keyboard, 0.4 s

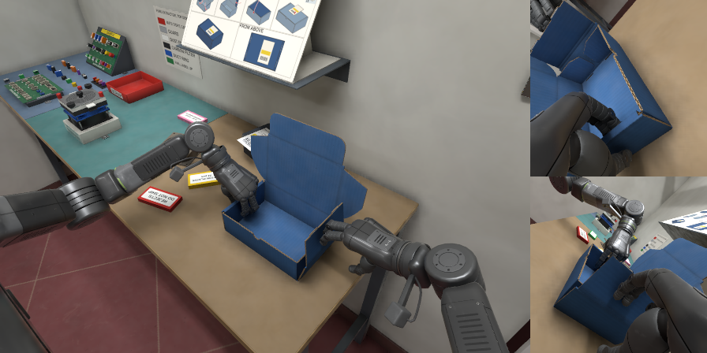R 135 551 407, -26 88 41, -64 -47 61, 61, tips 15 11 125, 23 86 125, 6 86 125, -10 40 65, -21 39 59. L -78 611 598, 9 99 14, -77 -2 63, 5, tips 15 -34 123, 22 -54 124, 6 -55 122, -10 -43 54, -22 -41 51. Base. Camera 643, -2 64 77, 100 3 0

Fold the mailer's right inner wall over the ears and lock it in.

R> a29 f13 w27 i5 j5 z3 thumb 0 6 0 index 0 -5 0 middle 0 -5 0 L> x4
